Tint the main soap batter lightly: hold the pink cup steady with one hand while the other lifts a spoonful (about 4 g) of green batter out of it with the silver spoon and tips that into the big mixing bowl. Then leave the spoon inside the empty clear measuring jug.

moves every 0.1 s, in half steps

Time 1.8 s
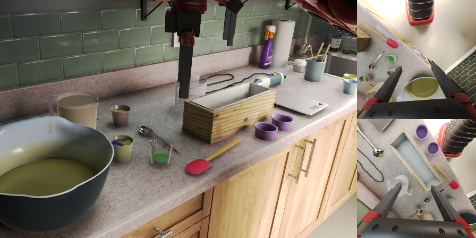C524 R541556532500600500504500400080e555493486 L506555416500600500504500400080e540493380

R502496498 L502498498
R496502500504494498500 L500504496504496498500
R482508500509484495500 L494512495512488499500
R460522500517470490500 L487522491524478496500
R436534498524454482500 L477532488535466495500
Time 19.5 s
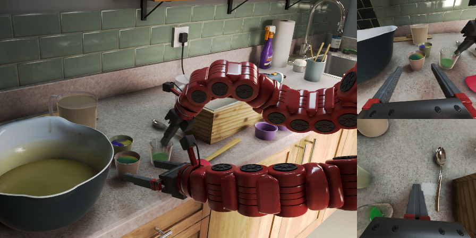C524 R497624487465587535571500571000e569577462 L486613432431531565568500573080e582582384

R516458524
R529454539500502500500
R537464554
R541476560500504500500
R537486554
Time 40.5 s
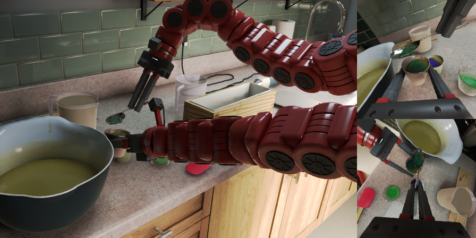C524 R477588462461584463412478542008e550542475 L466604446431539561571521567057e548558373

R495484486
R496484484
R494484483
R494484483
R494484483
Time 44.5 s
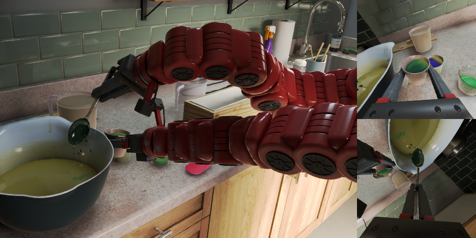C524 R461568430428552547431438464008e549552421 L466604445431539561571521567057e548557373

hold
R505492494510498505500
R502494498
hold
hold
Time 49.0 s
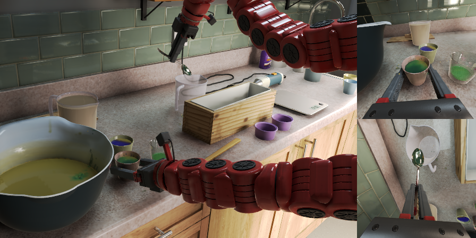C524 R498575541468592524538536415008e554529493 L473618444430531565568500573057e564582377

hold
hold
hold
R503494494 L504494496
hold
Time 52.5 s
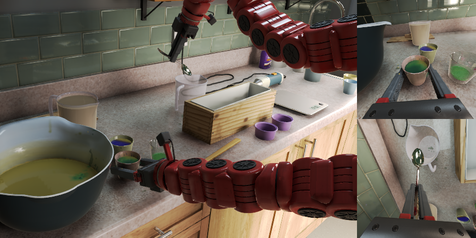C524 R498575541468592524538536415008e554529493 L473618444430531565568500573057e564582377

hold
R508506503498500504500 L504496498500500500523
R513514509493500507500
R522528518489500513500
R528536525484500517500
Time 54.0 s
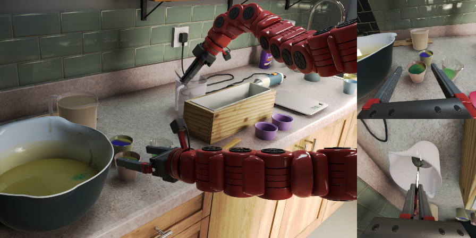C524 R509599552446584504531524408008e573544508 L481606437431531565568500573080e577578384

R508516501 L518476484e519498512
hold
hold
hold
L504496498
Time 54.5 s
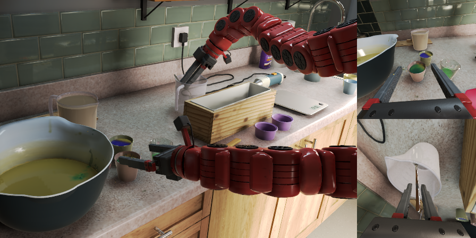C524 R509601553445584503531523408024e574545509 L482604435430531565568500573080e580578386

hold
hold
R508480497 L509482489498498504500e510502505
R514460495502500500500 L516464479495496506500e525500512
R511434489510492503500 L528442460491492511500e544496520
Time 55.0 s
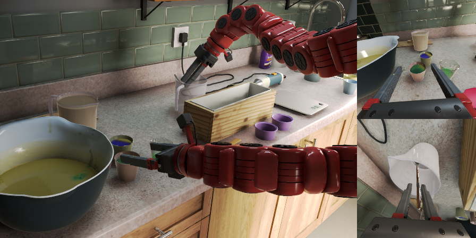C524 R510598553445583503531524408024e575544509 L484602434430531564568502574080e581578387

R500418478520480504500 L531422445491488513500e552490521
R474422451535460507500 L517410423491484511500e537482512
R445436425551444509540 L494408409493480507500e511486495
R431458397562434508540 L462414396500480502500
R427478377566432506540 L439424396504482496500
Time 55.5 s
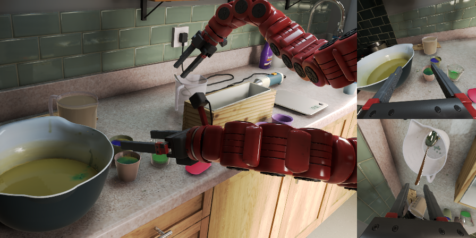C524 R503585542440579510553549431046e580546505 L483586419422529555559509580080e587575388

R434494367566434504540 L427434399509484493500
R441508362564438502527 L428446409509486491500
R449516361564440500500 L443460426509490491500
R451518359562444500500 L459470444507492493500
R455520359560446498500e486544434 L475478464504494496500
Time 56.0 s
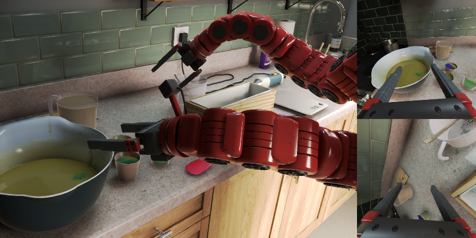C524 R492587519435574518571567478080e582554495 L471578404419531550553501585080e574569381

R457520359559446495500e478536434 L488486479
R459522362557448491500e470530431
R461524360555450487500e463528424
R465526360556452485500e455528419
R467524358558452483500e452520415
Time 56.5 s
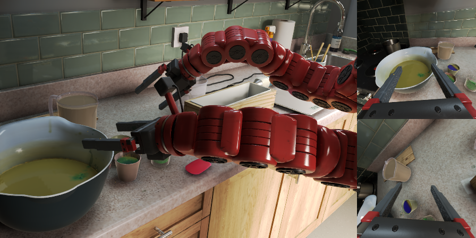C524 R483593489433570524573559534080e577561481 L470576402419531549552500586080e572568380

R471524359558452481500e450522409
R477526359560454480500e451522401
R483526360558456479500
R491526359556458479500e460520396
R501528359550460481500e469526397
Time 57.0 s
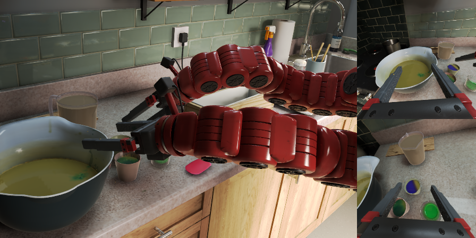C524 R479598462434569530562528573080e568564463 L470576402419531549552500586080e572568380

R515534363544462480500
R526538376536468481500
R533538389528474483500
R534534415520482484500
R530526437513488487500
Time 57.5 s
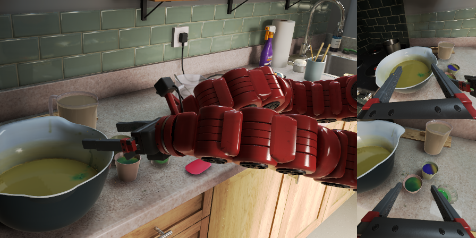C524 R483606440436569533549503587080e566568447 L470576402419531549552500586080e572568380

R520514462
hold
R505500492
hold
hold
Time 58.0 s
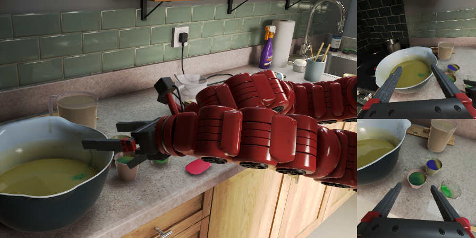C524 R485607436437570533547500588080e566569444 L470576402419531549552500586080e572568380

hold
hold
R502498500 L502498500
R502498502 L502498502
hold
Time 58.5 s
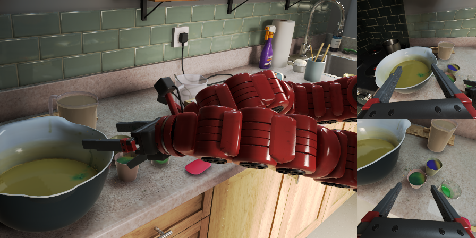C524 R485607436437570533547500588080e566569444 L470576402419531549552500586080e572568380

hold
hold
R491510505
R481522510
R470534515
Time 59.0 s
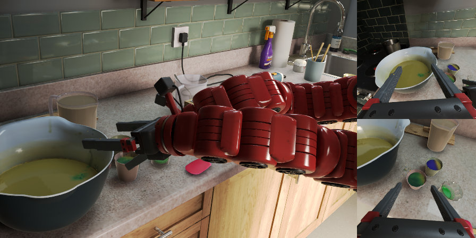C524 R484609437438571533547500588080e565570444 L470576402419531549552500586080e572568380

R464538517500498500500
R464540519
R464540519
R468538517
R470532515
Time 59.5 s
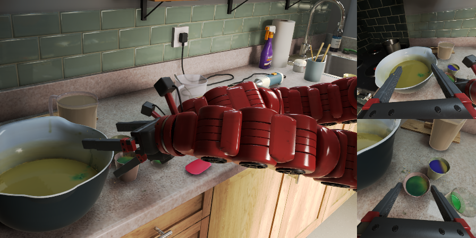C524 R476618441438571533547500589080e563572442 L470576402419531549552500586080e572568380

hold
R492510503
R498502500
R502500500500500500497
hold
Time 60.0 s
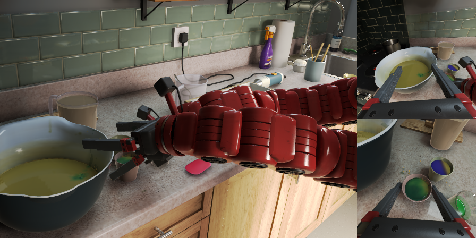C524 R474620442437571533546500589080e562573441 L470576402419531549552500586080e572568380

hold
hold
R502498500500500500497
hold
R502498500500500500497
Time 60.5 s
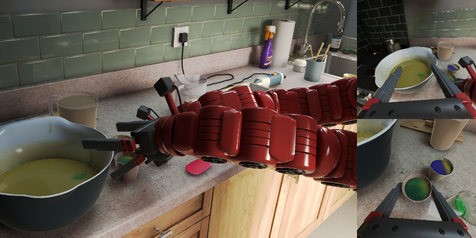C524 R474620442437571533546500589071e562573441 L469576402419531549552500586080e572568380

hold
R502498500500500500497
hold
R502498500502500500497
hold
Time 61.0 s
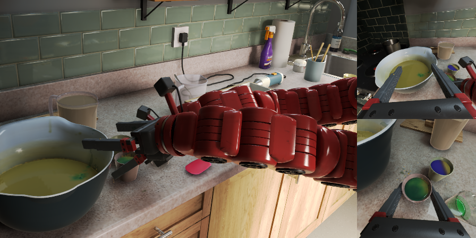C524 R474620442437571533546500589065e562573441 L470576402419531549552500586080e572568380

R502496498500500502497
hold
R502496500500500500497
R502498500
R502498500500500500497
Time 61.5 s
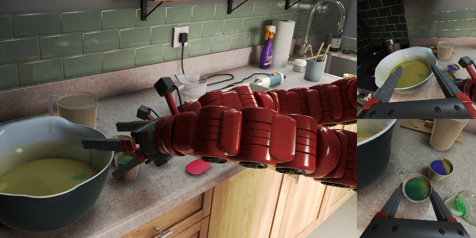C524 R474620442437571533546500589060e562573441 L470576402419531549552500586080e572568380

hold
hold
R502498500500500500497
hold
hold
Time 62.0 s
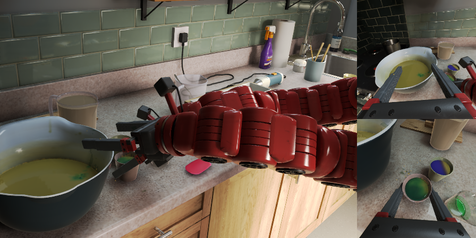C524 R474620442437570533546500589059e562573441 L470576402419531549552500586080e572568380

hold
hold
R502484498
R502466500
R502442502500502500500
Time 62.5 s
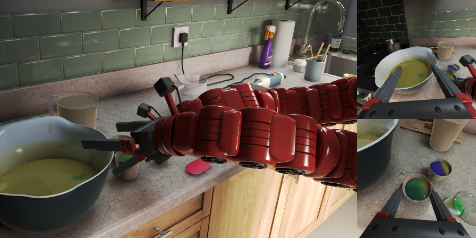C524 R474618443437571533547500588059e562573442 L469576402419531549552500586080e572568380

R499424508500504500500
R498408522500508500500
R496402544500510500500e476456516
R489408571500514500500e478462524
R483424597500514500500
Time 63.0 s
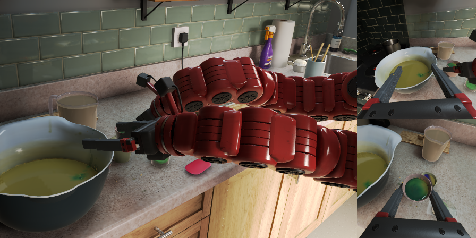C524 R473603448439571536551500586059e558565445 L470576402419531549552500585080e572568380

R477452618502514500500
R474476630502512500500
R471494634502510502500
R473508636500508502500e484504539 Le498500498
R475524634500508502500e483510535 Le496500498
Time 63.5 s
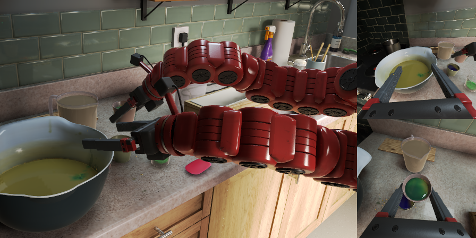C524 R467599475443571541558500582059e555561453 L470576402419531549552500585080e572568380

R474532632500508502500
R472538628
R474544628502506500500
R474544624502506502500
R477544620
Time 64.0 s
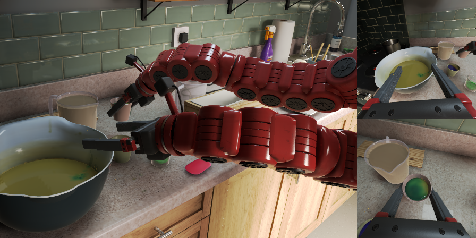C524 R461607501444571543562501579059e548560457 L470576402419531549552500586080e572568380

R482544609
R485542593e449480527
R492542568502500500500e461494532
R494540544e473502528
R498538522e480504516
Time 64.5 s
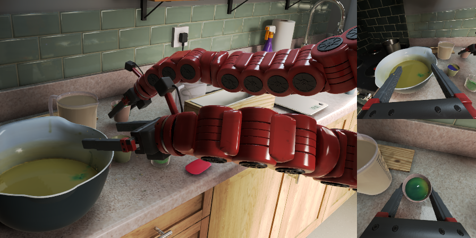C524 R458616517445571544563500578059e540558462 L469576402419531549552500586080e572568380

R497530508
R502522498
R504512498 L502498498
hold
hold
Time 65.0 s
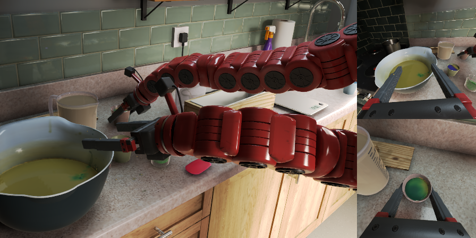C524 R458620517445571544562500578059e538559463 L469576402419531549552500585080e572568380

hold
hold
hold
hold
R503494494
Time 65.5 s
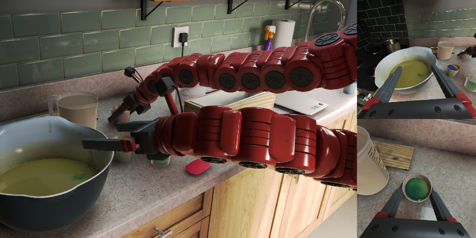C524 R458620517445571544562500578059e538559463 L469576402419531549552500585080e572568380

hold
hold
hold
hold
hold
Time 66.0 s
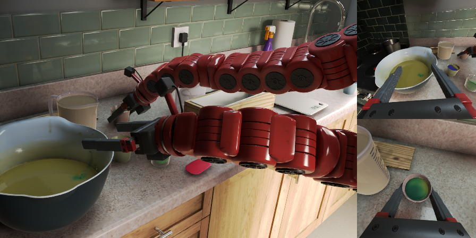C524 R458620517445571544562500578059e539559463 L469576402419531549552500586080e572568380

R504496498500500500521
hold
hold
hold
hold
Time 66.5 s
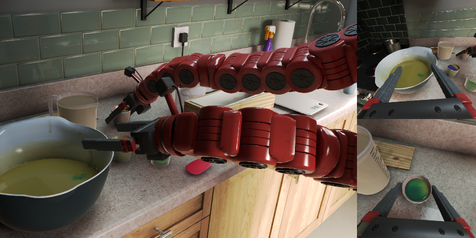C524 R458620517445571544562500578080e539559463 L469576402419531549552500586080e572568380

hold
R502494498
R506484497e510512505
R513468491e526522506
R521450486e537526510
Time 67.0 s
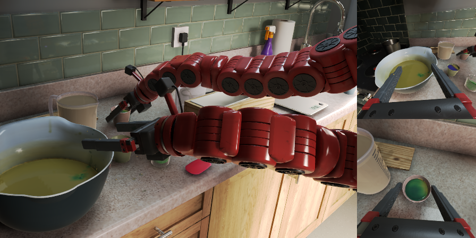C524 R459618516445571544562500578080e540561464 L469576402419531549552500585080e572568380

R526432480e539516510
R530424477e539504510
R528420475
R526430478
R520442482
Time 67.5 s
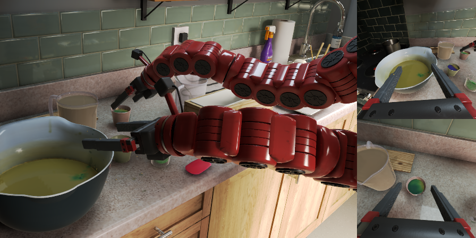C524 R464604512445571544562500578080e548563466 L469576402419531549552500585080e572568380

R515464487
hold
R506490499500500500500
hold
R502494498
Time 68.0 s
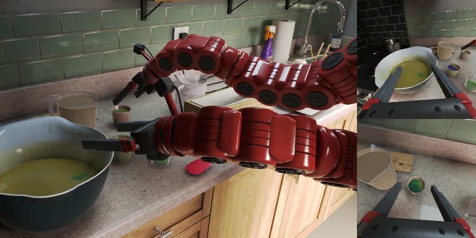C524 R465601511445571544562500578080e550562467 L469576402419531549552500586080e572568380

hold
hold
hold
hold
hold
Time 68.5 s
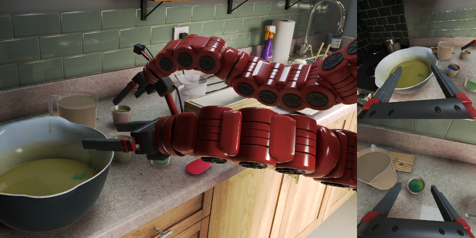C524 R465601511444571544562500578080e550562467 L469576402419531549552500586080e572568380

hold
hold
hold
hold
hold
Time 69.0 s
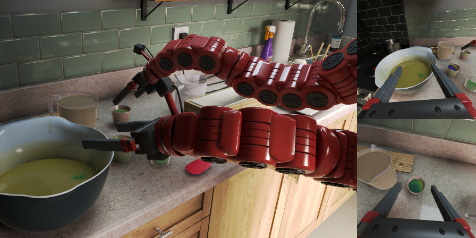C524 R465601511444571544562500578080e550562467 L469576402419531549552500586080e572568380

hold
hold
hold
hold
hold
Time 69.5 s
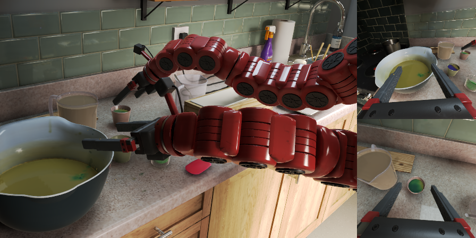C524 R465601511444571544562500578080e550562467 L469576402419531549552500586080e572568380

done
